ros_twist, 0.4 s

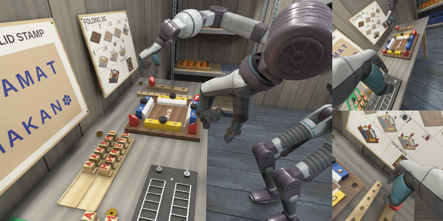R 826 -328 126, -3 -3 -100, 99 -17 -2, 24, tips 21 27 153, 22 89 155, 9 54 93. L 710 339 213, 0 0 -100, -49 87 0, 26, tips 22 -26 153, 22 -90 155, 9 -54 93. Camera 893 695 479, -14 -86 -50, -99 15 1

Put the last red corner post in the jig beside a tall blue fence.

right_twist: {linear: {x: -0.050, y: -0.179, z: -0.015}, angular: {x: 0.04, y: -0.08, z: -0.53}}
right_gripper: {position: 0.024}
right_thumb: {thumb_x: 0.000, thumb_y: 0.000, thumb_z: 0.000}
right_index: {index_x: 0.000, index_y: 0.000, index_z: 0.000}
right_middle: {middle_x: 0.000, middle_y: 0.000, middle_z: 0.000}
left_twist: {linear: {x: 0.000, y: 0.000, z: 0.000}, angular: {x: 0.00, y: 0.00, z: 0.00}}
left_gripper: {position: 0.026}
left_thumb: {thumb_x: 0.000, thumb_y: 0.000, thumb_z: 0.000}
left_index: {index_x: 0.000, index_y: 0.000, index_z: 0.000}
left_middle: {middle_x: 0.000, middle_y: 0.000, middle_z: 0.000}
